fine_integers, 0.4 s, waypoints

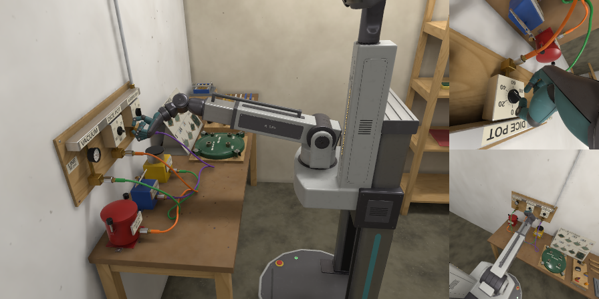R 811 100 373, 95 27 17, 0 53 -85, 0, tips 17 34 105, 19 62 105, 7 33 75, -8 28 68, -18 31 59. Base. Camera 215 1265 925, 16 -86 -48, -99 -15 -6
81123,10035,37276,-8733,11370,-6333,0,1681,3391,10459,1856,6214,10452,667,3314,7539,-826,2823,6759,-1758,3112,5911,0,0,0

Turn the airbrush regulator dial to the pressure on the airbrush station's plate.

81229,5016,36579,-13313,9950,-10264,341,1767,3147,10430,1802,6476,10489,669,3570,8306,-815,3076,7586,-1740,3171,6608,1,9,3
